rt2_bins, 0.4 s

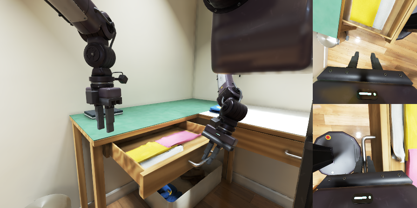R 187 -14 731, 24 35 -91, 97 1 25, 12. L 352 303 886, 0 -1 -100, -97 -26 0, 36. Base. Camera -73 452 1031, 76 -63 -17, -64 -77 0

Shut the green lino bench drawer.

0 155 128 128 127 128 129 234 128 128 128 128 128 128 171 128 128 128
